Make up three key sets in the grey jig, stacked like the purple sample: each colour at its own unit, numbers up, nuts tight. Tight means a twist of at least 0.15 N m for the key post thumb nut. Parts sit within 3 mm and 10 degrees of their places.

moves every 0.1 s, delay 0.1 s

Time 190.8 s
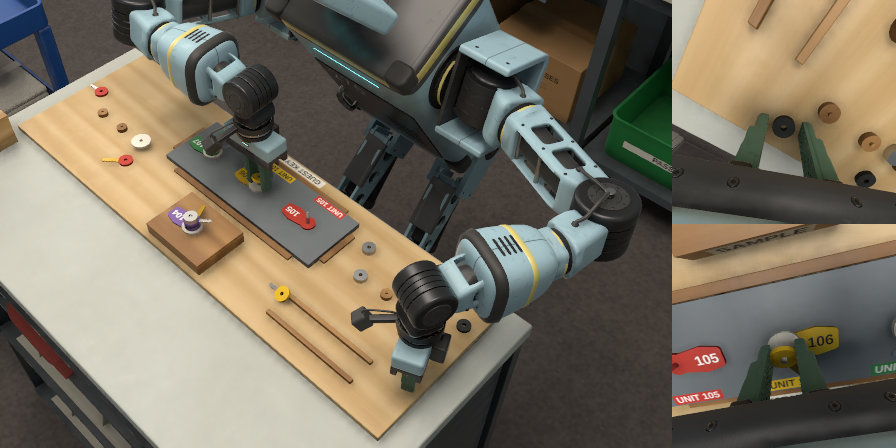C550 R465768501500600498426501567025e411712557 L528772403499600500537500593034e598720439

R504504499
R504503499
R504503498
R504503497
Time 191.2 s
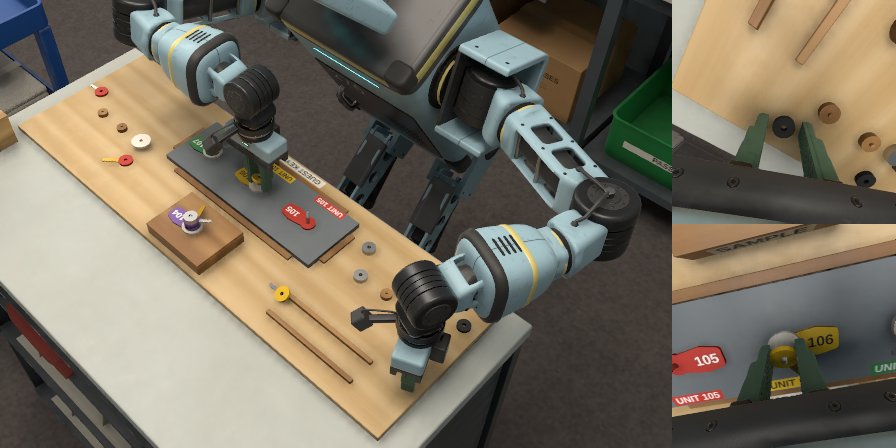C550 R465768501499600499426500567025e411712556 L528772403499600500537500593034e598720439

R504503496
hold
R503503496
R501503498
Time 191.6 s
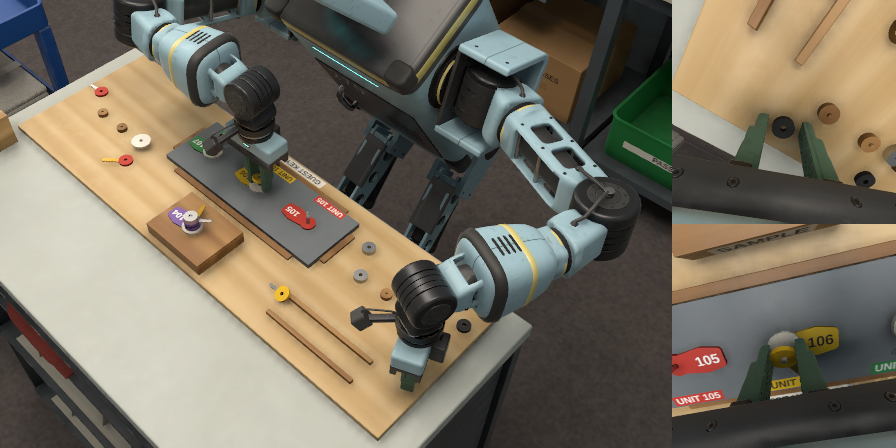C550 R466768501499600499426500567025e412712556 L528772403499600500537500593034e598720439

R500503499
R499503500499500499500
R499503501
R499503501
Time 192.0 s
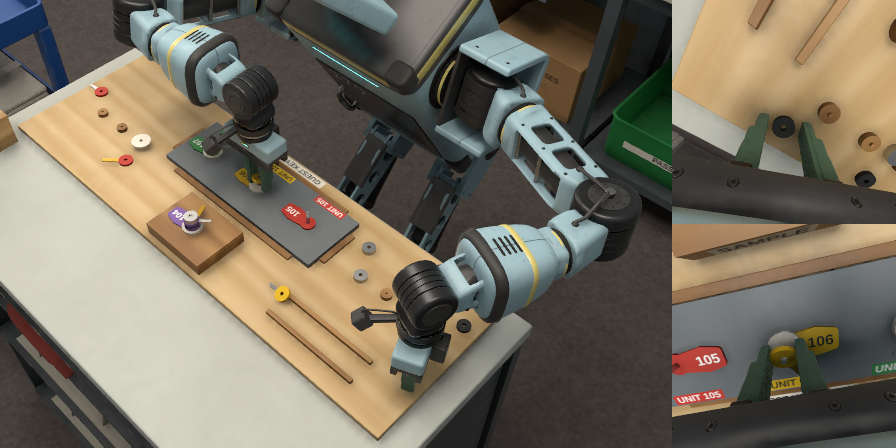C550 R465768501500600499426501567025e411712557 L528772403499600500537500593034e598720439

hold
hold
R499503501
R499503500
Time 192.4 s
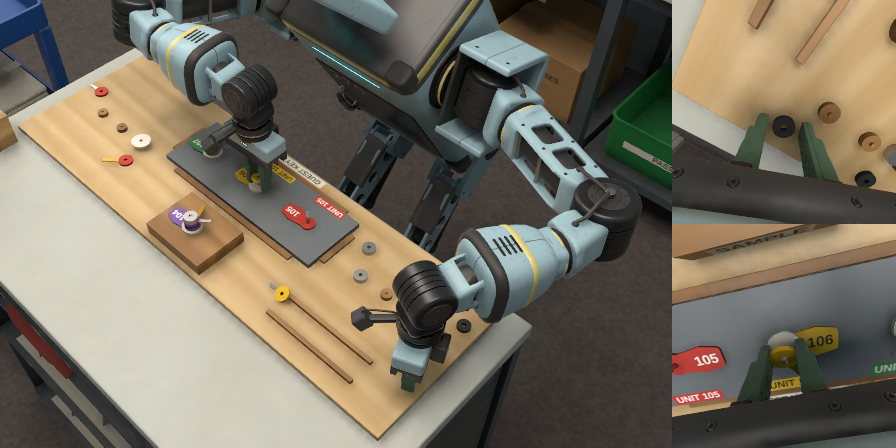C550 R465768501501600498426502567025e410712557 L528772403499600500537500593034e598720439

R498503499
R498503500
R497503501
R499503500
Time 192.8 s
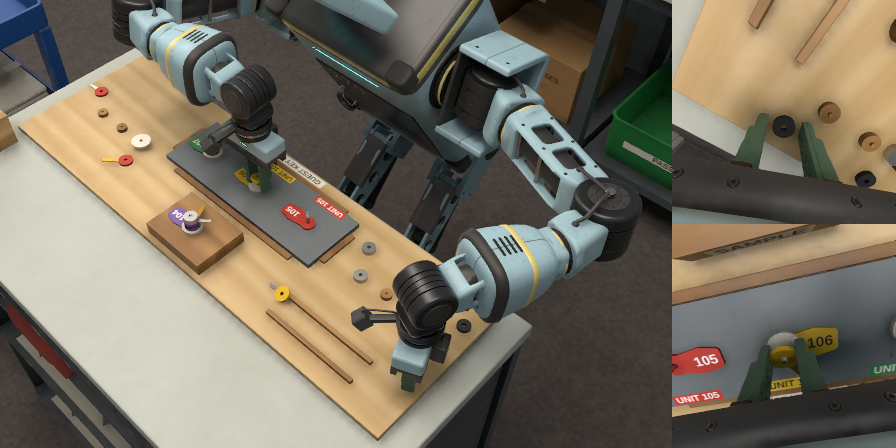C550 R465768501501600498426502567025e410713557 L529772403499600500537500593034e598720439

hold
R500503499
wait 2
R499503500
R498503501
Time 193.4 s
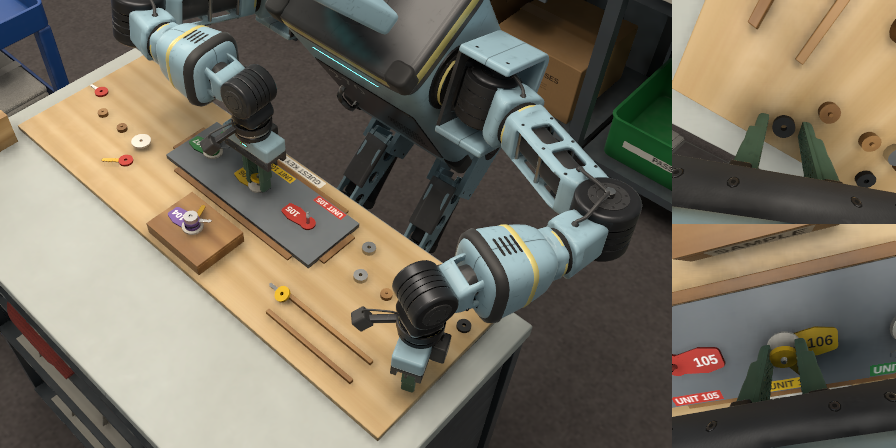C550 R465768501500600499426501567025e410713557 L529772403499600500537500593034e598720439

hold
R498503502
R498503504
hold
R498504505
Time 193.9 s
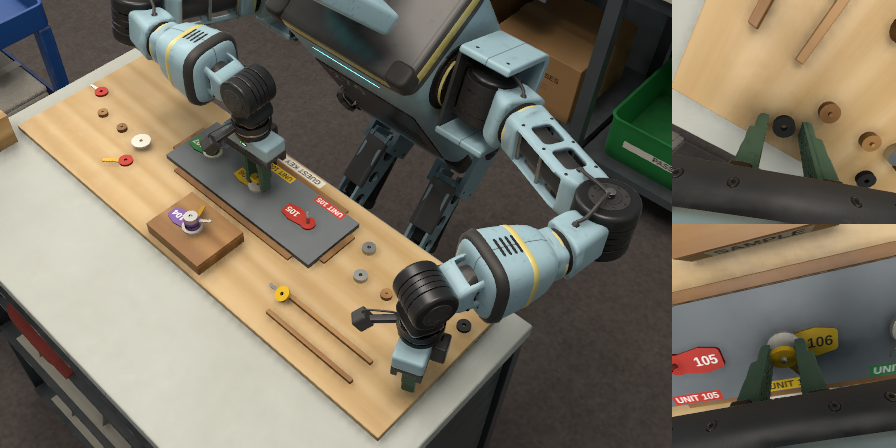C550 R465768501501600498426502567025e410713558 L529772403499600500537500593034e598720439

R500500500500500500500 L500500500
hold
hold
hold
